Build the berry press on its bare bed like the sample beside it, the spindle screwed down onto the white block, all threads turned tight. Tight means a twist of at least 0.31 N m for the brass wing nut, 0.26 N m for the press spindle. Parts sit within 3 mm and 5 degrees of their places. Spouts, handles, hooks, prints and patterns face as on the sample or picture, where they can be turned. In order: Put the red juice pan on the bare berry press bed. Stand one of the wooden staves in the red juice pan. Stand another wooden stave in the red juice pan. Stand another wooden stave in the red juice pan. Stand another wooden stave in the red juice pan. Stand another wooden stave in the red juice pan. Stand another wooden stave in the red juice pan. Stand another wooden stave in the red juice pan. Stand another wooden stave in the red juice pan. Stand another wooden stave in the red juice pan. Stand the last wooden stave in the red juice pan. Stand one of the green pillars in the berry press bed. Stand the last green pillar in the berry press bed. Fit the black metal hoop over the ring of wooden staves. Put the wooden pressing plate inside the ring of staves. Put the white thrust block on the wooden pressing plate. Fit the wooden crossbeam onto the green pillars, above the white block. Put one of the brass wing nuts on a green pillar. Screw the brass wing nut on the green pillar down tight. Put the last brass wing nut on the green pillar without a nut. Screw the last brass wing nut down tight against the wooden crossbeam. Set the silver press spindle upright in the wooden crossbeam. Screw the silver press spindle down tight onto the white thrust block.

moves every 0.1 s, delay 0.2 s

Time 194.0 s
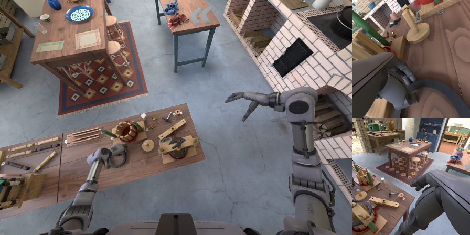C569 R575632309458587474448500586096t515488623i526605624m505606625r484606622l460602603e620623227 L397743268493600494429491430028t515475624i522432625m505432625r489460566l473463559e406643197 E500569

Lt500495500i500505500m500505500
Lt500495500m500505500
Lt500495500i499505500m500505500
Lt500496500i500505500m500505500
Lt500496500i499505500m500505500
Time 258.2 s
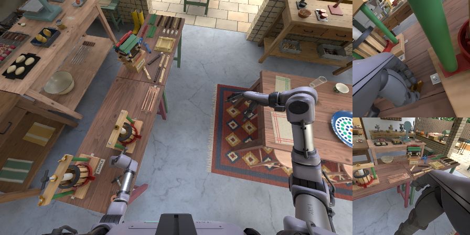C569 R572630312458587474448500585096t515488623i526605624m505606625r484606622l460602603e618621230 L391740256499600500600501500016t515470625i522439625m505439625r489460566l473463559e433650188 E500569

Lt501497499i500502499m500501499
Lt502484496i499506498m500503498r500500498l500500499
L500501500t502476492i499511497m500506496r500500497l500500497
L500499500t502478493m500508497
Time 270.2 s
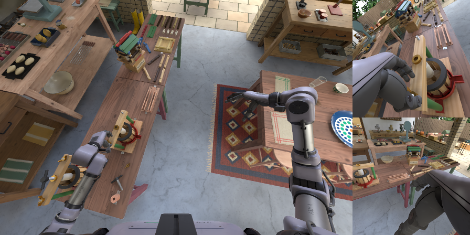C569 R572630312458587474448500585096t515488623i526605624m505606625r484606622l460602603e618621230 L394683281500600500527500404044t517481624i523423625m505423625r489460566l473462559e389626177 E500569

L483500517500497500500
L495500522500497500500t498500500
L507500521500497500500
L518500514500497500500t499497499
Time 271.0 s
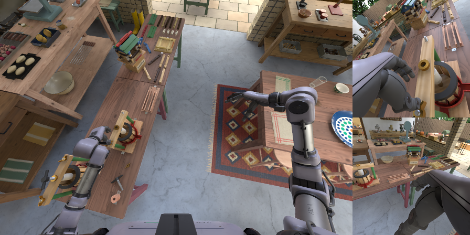C569 R572630312458587474448500585096t515488623i526605624m505606625r484606622l460602603e618621230 L395683289500600500535500406044t513482624i523423625m505423625r489460566l473462559e399636184 E500569

L499501486500498500500t501502501
L497500493t501503501
L498500497
Lt499502500
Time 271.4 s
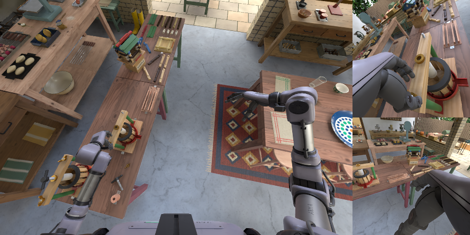C569 R572630312458587474448500585096t515488623i526605624m505606625r484606622l460602603e618621230 L395683283500600500538500407045t516483625i523423625m505423625r489460566l473462559e398633178 E500569

hold
hold
Lt498502500
hold
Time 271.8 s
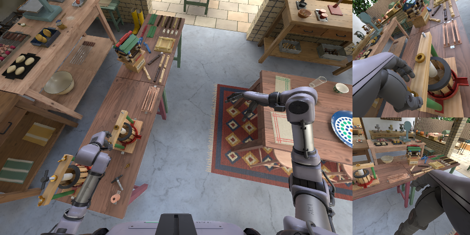C569 R572630312458587474448500585096t515488623i526605624m505606625r484606622l460602603e618621230 L395684283500600500538500407046t516484625i523423625m505423625r489460566l473462559e397633178 E500569

L500500498
L499499496t498501500
L497499496500500501500
L496500497
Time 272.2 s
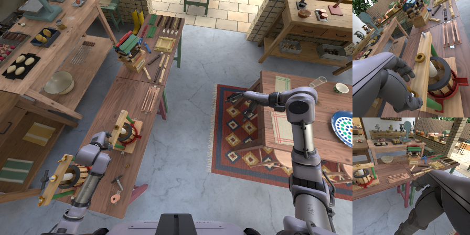C569 R572630312458587474448500585096t515488623i526605624m505606625r484606622l460602603e618621230 L395683282500600500538500407046t515484625i523423625m505423625r489460566l473462559e397632177 E500569

L495500497
L494500497
L494500497t498501499
L495500498
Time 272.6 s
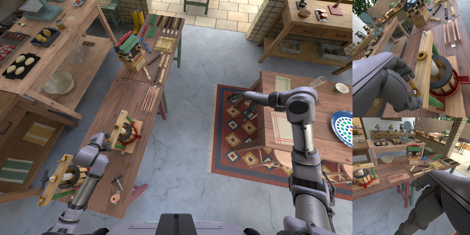C569 R572630312458587474448500585096t515488623i526605624m505606625r484606622l460602603e618621230 L393683281499600500538500407046t515484625i523423625m505423625r489460566l473462559e394630176 E500569

L495500498
L494499499
L493499500t497502500
L493500500500500500500
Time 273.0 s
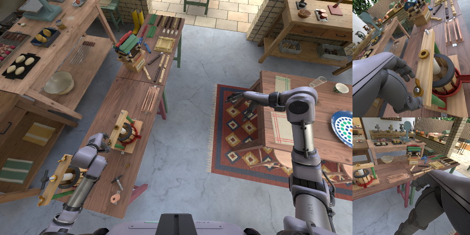C569 R572630312458587474448500585096t515488623i526605624m505606625r484606622l460602603e618621230 L392683280500600500538500408046t516484624i523423625m505423625r489460566l473462559e390627176 E500569

L494500500
L493500501t495500500
L493500502
L493500502t494499500
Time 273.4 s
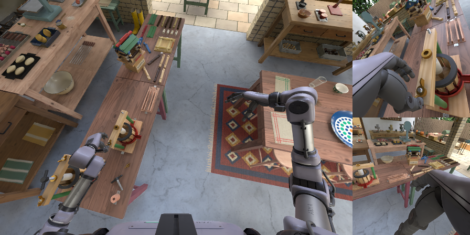C569 R572630312458587474448500585096t515488623i526605624m505606625r484606622l460602603e618621230 L390683281500600500538500408048t518486624i523423625m505423625r489460566l473462559e388625177 E500569

L493500502t493497500
L492500503
L492500504t492494500
L493500504t492492499
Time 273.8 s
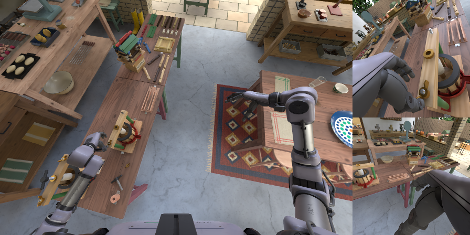C569 R572630312458587474448500585096t515488623i526605624m505606625r484606622l460602603e618621230 L388683282500600500539500408052t518489625i523423625m505423625r489460566l473462559e386624178 E500569

L493500504t491490499
L493500505t491487499
L492500506t491485499
L493500507t491482498
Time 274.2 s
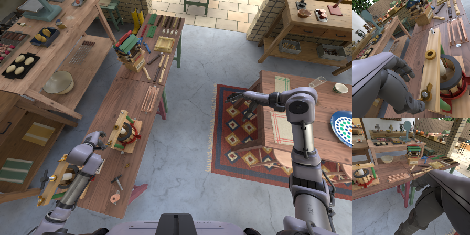C569 R572630312458587474448501585096t515488623i526605624m505606625r484606622l460602603e618621230 L387683283501600500539500408055t517493625i523423625m505423625r489460566l473462559e386624180 E500569

L494500508t491480498
L494500508t491477497
L494499509t492473497
L495499509t493470497
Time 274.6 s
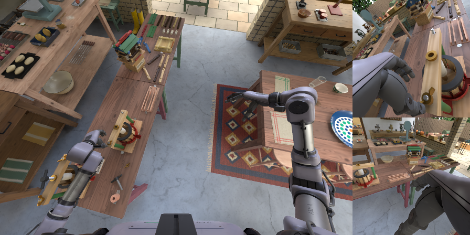C568 R575631311458587474448501586096t515488623i526605624m505606625r484606622l460602603e620622229 L390685284501600499539499408059t515497624i523423625m505423625r489460566l473462559e389627181 E500569

L496499510t494466496
L497498501500500500500t496464495
L497498500t497461495
Lt499462494
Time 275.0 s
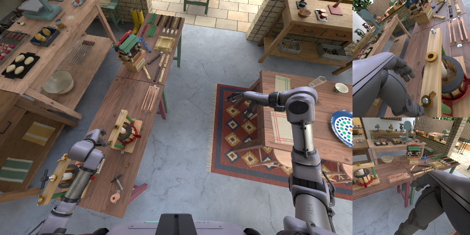C568 R575631311458587474448501586096t515488623i526605624m505606625r484606622l460602603e620622229 L390685285501600498540498408057t511494624i523423625m505423625r489460566l473462559e390628182 E500569

Lt499464493
Lt501463492
Lt501463492
Lt502463492
hold
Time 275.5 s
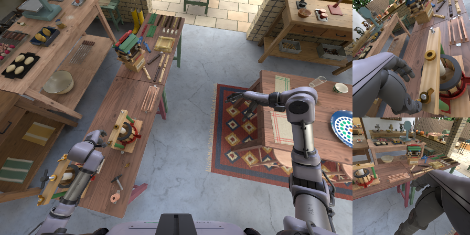C568 R575631311458587474448501586096t515488623i526605624m505606625r484606622l460602603e620622229 L391685283502600498540497409051t512489624i523423625m505423625r489460566l473462559e390628181 E500569

hold
Lt502463491
hold
Lt503464491
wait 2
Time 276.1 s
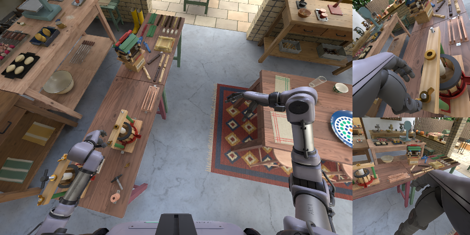C568 R575631311458587474448501586096t515488623i526605624m505606625r484606622l460602603e620622229 L390685283502600497540497408050t513488624i523423625m505423625r489460566l473462559e390628181 E500569

L496496504
L497495500
L497491498t502467492
L497486498t501471492
L497479500t500476493
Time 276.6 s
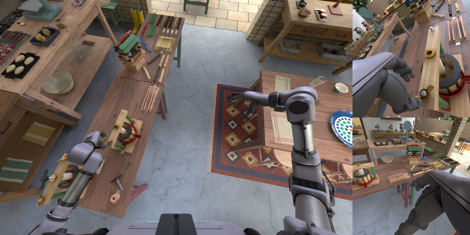C568 R575631311458587474448501586096t515488623i526605624m505606625r484606622l460602603e620622229 L391685281502600498540497408043t515481624i523423625m505423625r489460566l473462559e388624179 E500569

L498476502t500479494
L499485502t500494499
Lt500519506
L501500499t500525506
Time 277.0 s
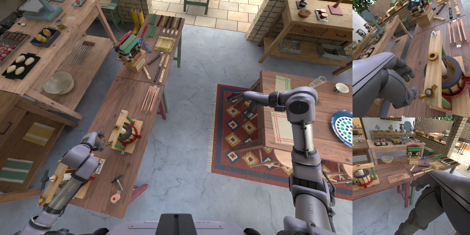C569 R572630312458587474448500585096t515488623i526605624m505606625r484606622l460602603e618621230 L387676281500600499539499408019t515457618i523423625m505423625r489460566l473462559e376612180 E500569

Lt500520504
L500500500
Lt500504500
hold
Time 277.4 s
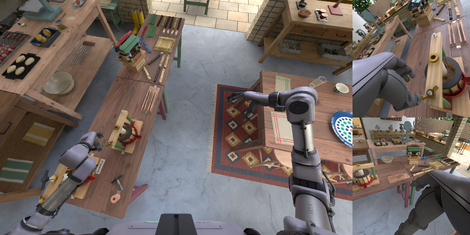C569 R572630312458587474448500585096t515488623i526605624m505606625r484606622l460602603e618621230 L388676280501600499539499408043t515481624i523423625m505423625r489460566l473462559e375611180 E500569

L500500499t500496500i500501500m500502500
L504499491500499500500t500499500
L510499482500498500500t501489499i500505500m500505499r500500499l500500499
L516498469500496501500t500499500i500501500m500502500r500500501l500500501
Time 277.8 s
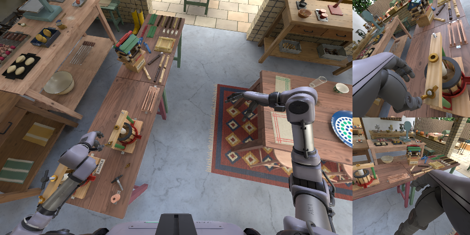C569 R572630312458587474448500585096t515488623i526605624m505606625r484606622l460602603e618621230 L388676280501600499540499408043t515481624i523423625m505424625r489460566l473462559e375610179 E500569

L522499459500494500500
L525501453500493500500t500503500i500501500m500501500l500500501
L526504452500492500500t500501500m500501500
L524514457500493500500
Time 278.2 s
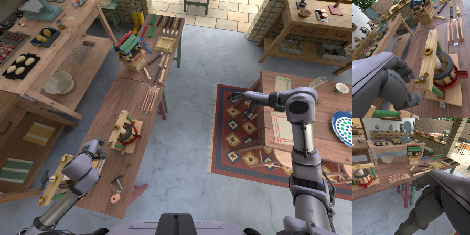C569 R572630312458587474448500585096t515488623i526605624m505606625r484606622l460602603e618621230 L396675265500600499546499411038t515479624i523425625m505426625r489460566l473462560e381609165 E500569

L518524465500493500500
L512537477500493500500
L508548486500493500500
L505556493500493500500
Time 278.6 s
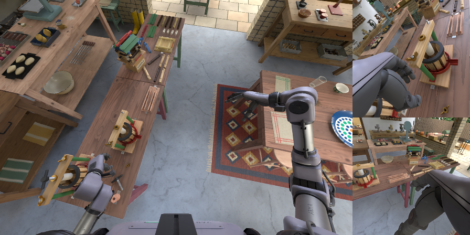C569 R572630312458587474448500585096t515488623i526605624m505606625r484606622l460602603e618621230 L405682248500600500556500417037t515479624i523427625m505427625r489460566l473462560e413621147 E500569

L501561498500492500500
L499561500501491500500
L500560500501492500500
L500555499500493500500
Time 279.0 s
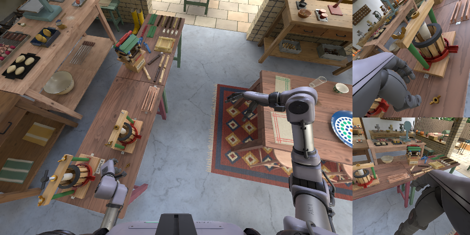C569 R572630312458587474448500585096t515488623i526605624m505606625r484606622l460602603e618621230 L406707246500600500565500424037t515479624i523427625m505427625r489460567l473462560e430632152 E500569

L500546500500494500500
L499533500500496501500
L499521499500498500500
L499510499500499500500
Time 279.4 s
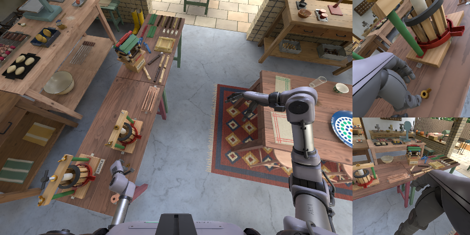C569 R572630312458587474448500585096t515488623i526605624m505606625r484606622l460602603e618621230 L407730246500600500572500430037t515479624i523427625m505427625r489460567l473462560e435639161 E500569

hold
hold
hold
hold
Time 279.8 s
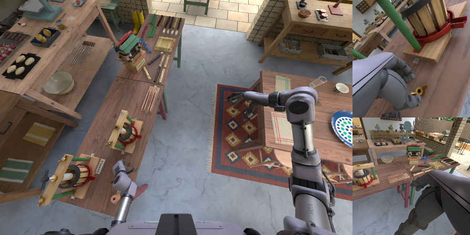C569 R572630312458587474448500585096t515488623i526605624m505606625r484606622l460602603e618621230 L407733245499600500573501431037t515479624i523427625m505427625r489460567l473462560e435640162 E500569

L500504499t500499500i500501500m500502500
L500509499500499500500t500496500i500504500m500505500
L500510500m500505500
L500510500t500496500i500504500m500505500
L500509500t500496500i500504500m500505500
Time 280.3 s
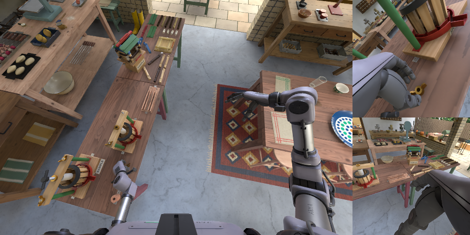C569 R572630312458587474448500585096t515488623i526605624m505606625r484606622l460602603e618621230 L407736245499600500573501432032t515477624i523429625m505430625r489460567l473462560e435641164 E500569

L500508500i500504500m500505500
L499506500t500496500i500504500m500505500
L499504500t500496500i500504500m500505500
L500502500t500496500i500504500m500505500
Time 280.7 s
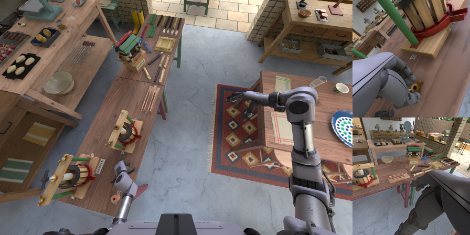C569 R572630312458587474448500585096t515488623i526605624m505606625r484606622l460602603e618621230 L407740245499600500573501432023t515473624i522434625m505436625r489460567l473462560e435642166 E500569

Lt500496500i500504500m500505500
Lt500499500i500505500m500505500
Lt500496499i500502499m500502499r500500499
Lt501486496i500505498m500505497r500500497l500500498
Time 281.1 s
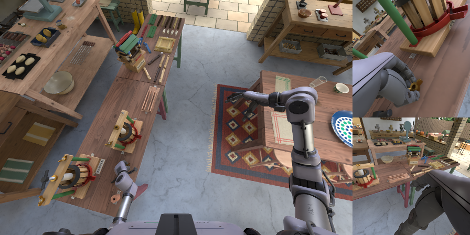C569 R572630312458587474448500585096t515488623i526605624m505606625r484606622l460602603e618621230 L406740245499600500573501432015t515470625i522438625m505442626r489460567l473462560e435642166 E500569

Lt502477492i499509497m500508495
Lt503475490i499512496m500510494r500500497l500500497
L501500500t503476491i499514495m500511495r500500497
Li499516494m500511495l500500498
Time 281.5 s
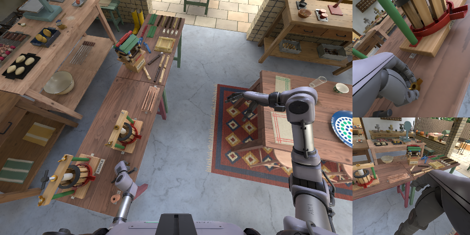C569 R572630312458587474448500585096t515488623i526605624m505606625r484606622l460602603e618621230 L407741245499600500573501432010t515466623i522438625m505444624r489459564l473462558e435642166 E500569

Lt503477491i499517494r500500497l500500498
Lt503476490r500500497l500500498
Ll500500498
L500495500r500499497l500499498
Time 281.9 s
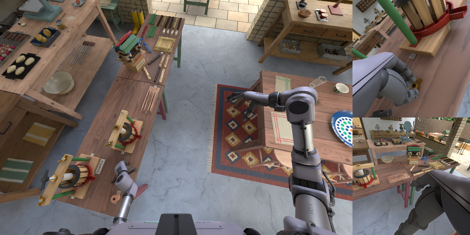C569 R572630312458587474448500585096t515488623i526605624m505606625r484606622l460602603e618621230 L407741245499600500573501432009t515466624i522438625m505445624r489459560l473462555e435642166 E500569

L500485501l500499498
L503476508500499500500
L507470519500498500500r500499499l500499498
L511467532500497500500
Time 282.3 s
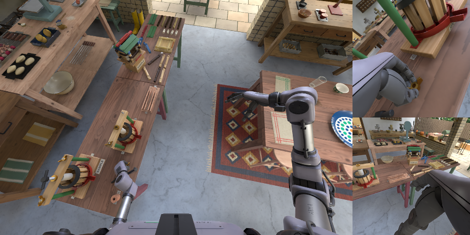C569 R572630312458587474448500585096t515488623i526605624m505606625r484606622l460602603e618621230 L407736245499600500573501432009t515465623i522438626m505445624r488458557l473461553e436641164 E500569

L514466543500496500500
L516465549501496500500
L517465550501496500500
L516465549500496500500
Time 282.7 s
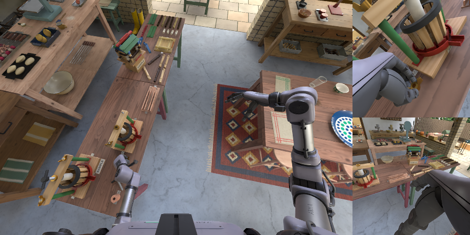C569 R572630312458587474448500585096t515488623i526605624m505606625r484606622l460602603e618621230 L412722261499600501577501436009t515465623i522438626m505445624r488458556l472460551e443645171 E500569

L517464551500496500500
L516464551501496501500
L514464550501496501500
L509464550501496500500
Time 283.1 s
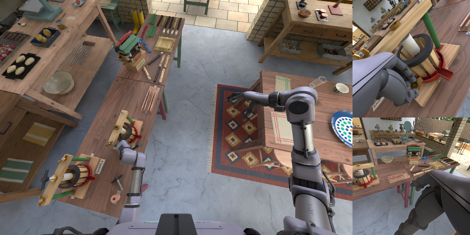C569 R572630312458587474448500585096t515488623i526605624m505606625r484606622l460602603e618621230 L419706283499600502581502441009t515465623i522438626m505445624r488458556l472460551e453650190 E500569

L503463552501496500500
L493463551501496500500
L484465548500496500500
L476468545500496500500i499518493m500509496r500499499l500499499
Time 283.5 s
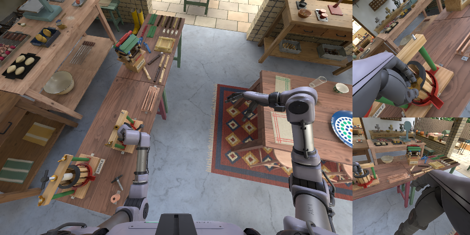C569 R572630312458587474448500585096t515488623i526605624m505606625r484606622l460602603e618621230 L422690305499600503584503446009t515465623i522438626m505445624r488458556l472460551e455651213 E500569

L472470541501496500500
L473477534501497501500
L478487527500498501500
L486499518500498500500
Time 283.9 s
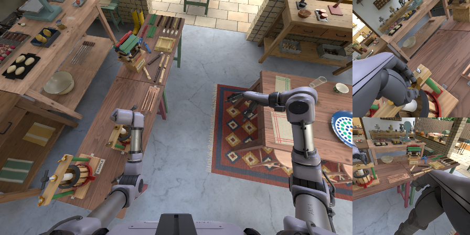C569 R572630312458587474448500585096t515488623i526605624m505606625r484606622l460602603e618621230 L411677324498600504587503451009t515465623i522438625m505445625r488457555l472460550e445648233 E500569

L493508509
L498511502
L500507499
hold
